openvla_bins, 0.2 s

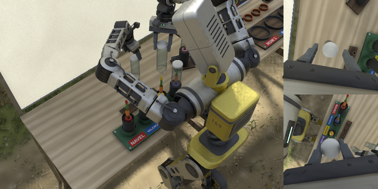R 84 -193 1258, -4 82 57, -98 -16 16, 46. L -37 -207 1559, 25 44 86, 65 58 -49, 70. Base. Camera 1261, -3 -62 -78

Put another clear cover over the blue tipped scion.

128 141 120 127 123 122 101 128 128 128 128 128 128 163 128 128 128
